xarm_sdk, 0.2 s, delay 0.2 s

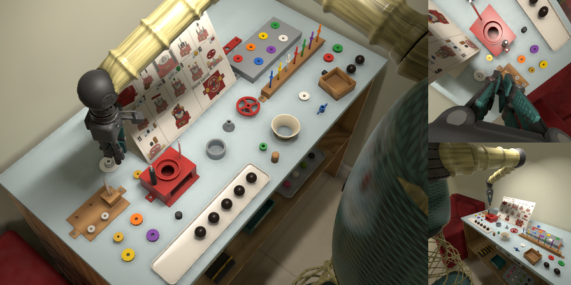R 752 130 1011, 1 0 -100, -42 91 0, 9. Base. Camera 146 552 2062, 33 -46 -83, -81 -58 0
arm.set_servo_cartesian([752.3, 129.8, 1010.5, 180.0, 0.4, -155.2])
arm.set_gripper_position(71)
base.move(0.0, 0.0, 0.0)

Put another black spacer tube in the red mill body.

arm.set_servo_cartesian([712.5, 51.8, 1022.0, 180.0, -0.2, -155.2])
arm.set_gripper_position(0)
